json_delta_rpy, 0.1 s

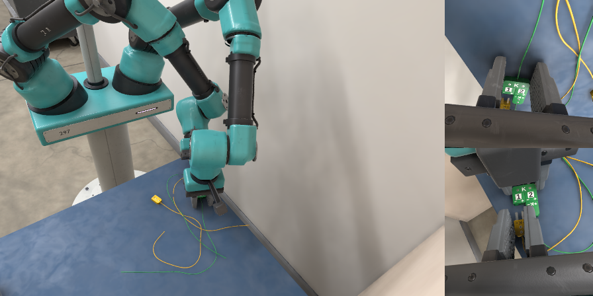R 564 112 849, 78 -28 -56, -34 -94 0, 15. L 628 79 835, 1 0 -100, -34 -94 0, 32. Camera 1008 -196 1486, -55 46 -69, 54 83 12

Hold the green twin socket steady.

{"right": {"position": {"x": 0.3, "y": -0.4, "z": -0.5}, "grip": 0.08}, "left": {"grip": 0.23}}
